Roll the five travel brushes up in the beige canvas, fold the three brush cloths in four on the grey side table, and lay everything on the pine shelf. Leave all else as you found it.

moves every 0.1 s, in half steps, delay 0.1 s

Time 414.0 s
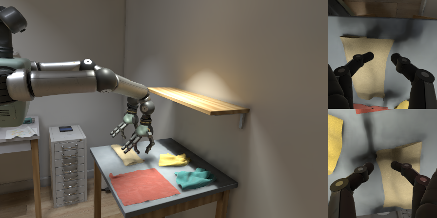C513 R481622539495600498409495459030t500476645i523601631m500523647r477601631e441526483 L456622588492600496591509541030t500525645i523397629m500477647r477397629e390522597

R479472467502500497500 L476474489502500494500
R474478459502500497500e511472443 L473478487502500497500
R472482455502500497500 L471480486502500497500
R474486456 L472486489502500497500
R474490459 L473490490501500496500
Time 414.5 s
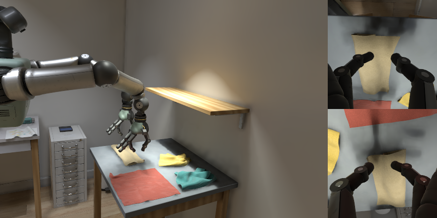C513 R475615529500600500409500459030t500475645i523601631m500523647r477601631e445518467 L450615585498600499591502541030t500525645i523397629m500477647r477397629e384516605

R479494467500500500500 L478494490
R483496475 L483496493
R490496486 L489498495
hold
hold
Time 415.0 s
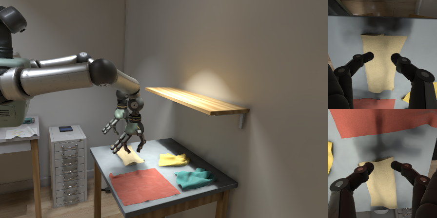C513 R471614522500600500409500459030t500475645i523601631m500523647r477601631e446517457 L445614583500600500591500541030t500525645i523397629m500477647r477397629e381514609

hold
hold
hold
L500498500
R502500501
hold
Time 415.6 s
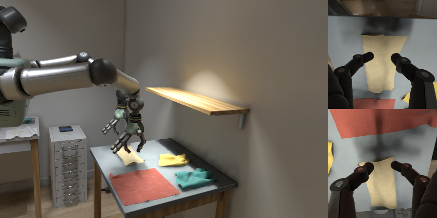C513 R471614522500600500409500459030t500475645i523601631m500523647r477601631e446517457 L445614583500600499591501541030t500525645i523397629m500477647r477397629e381514609

hold
R496498499 L498498499
hold
hold
R496498499 L493498500 B501499500
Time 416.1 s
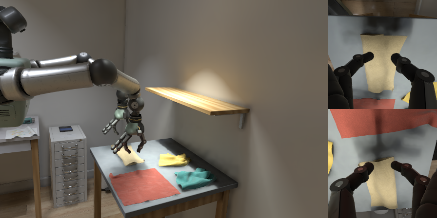C513 R471614522500600500409500459030t500475645i523601631m500523647r477601631e446517457 L445614583500600499591501541030t500525645i523397629m500477647r477397629e381514609

R490498501 L490498501 B503498500
R486498500 L487498501 B505497500
R486498500 L486500500 B507497500
R481498500 L481500500 B508496500
R477498502 L478498500 B509495500
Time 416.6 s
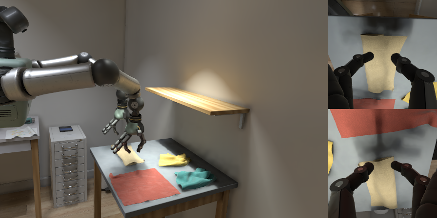C513 R471614522500600500409500459030t500475645i523601631m500523647r477601631e448517457 L445614583500600500591500541030t500525645i523397629m500477647r477397629e382514611

R474498502 L473498501 B510494500
R473498501 L471498500 B511494500
R471498500 L470498502 B512494500
R468500501 L469498504 B513493500
R467500502 L467498502 B514493500
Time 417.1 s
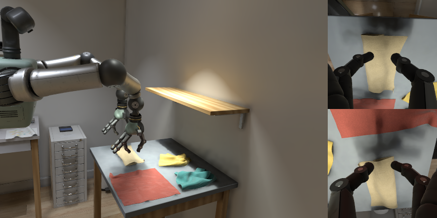C513 R471614522500600500409500459030t500475645i523601631m500523647r477601631e454517455 L445614583500600500591500541030t500525645i523397629m500477647r477397629e384513615

R466498501 L466498501 B514492500
R466498501 L466498501 B514492500
R466498501 L467500500 B514492500
R466498501 L467498500 B514492500
R466498504 L466498501 B514492499
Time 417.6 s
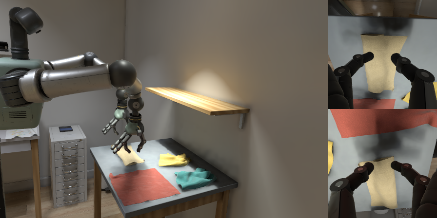C513 R471614522500600500409500459030t500475645i523601631m500523647r477601631e463517454 L445614583500600500591500541030t500525645i523397629m500477647r477397629e387513619

R467498502 L467498502 B514493500
R470498502 L470498502 B513494500
R473498501 L473498501 B512494500
R473498501 L473498501 B510494500
R474498500e499496504 L476498501 B509494500
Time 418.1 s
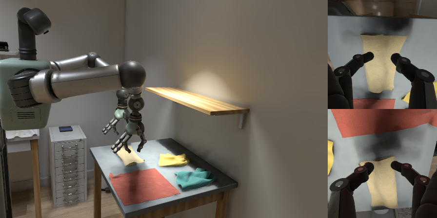C513 R471614522500600500409500459030t500475645i523601631m500523647r477601631e471517454 L445614583500600500591500541030t500525645i523397629m500477647r477397629e390513623

R478498500e499496504 L478498500 B508495500
R483498501e499496504 L483498501 B508496500
R487500501e501500503 L486500500 B506497500
R490498501 L490500501 B504498500
R491498499 L491498499 B502499500
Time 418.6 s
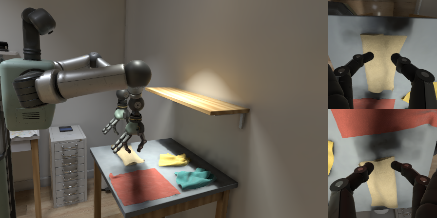C513 R471614522500600500409500459030t500475645i523601631m500523647r477601631e476516454 L445614583500600500591500541030t500525645i523397629m500477647r477397629e392513625

hold
hold
hold
hold
Lt500503501i500501501m500497501r500502502
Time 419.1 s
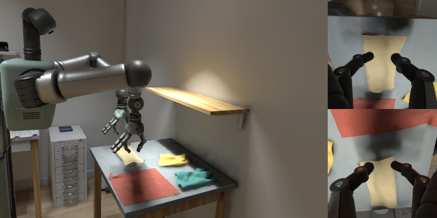C513 R471614522500600500409500459030t500475645i523601631m500523647r477601631e476516454 L445614583500600500591500541030t500525645i523397629m500477647r477397629e392513625

Lt500515504i500508506m500485504r500508507
Lt500530505i500518513m500470504r500518513
Lt500543501i500520514m500456500r500521514
Lt500540497i500521512m500466497r500522512
Lt500528494i500515507m500475495
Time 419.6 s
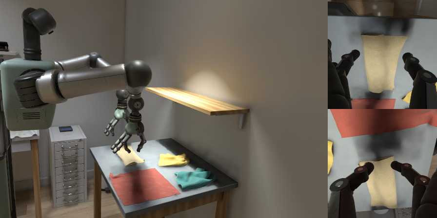C513 R471614522500600500409500459030t500475645i523601631m500523647r477601631e476516454 L445614583500600500591501541094t500555651i523414641m500443651r477415642e392513625

Lt500516495
Lt500507497
hold
R499498494502500501500 L500498493t500498499i500503500m500503500r500504500
R499500490504500501500e500496486 L502500482500498500500t500494499i500507500m500507500r500508500
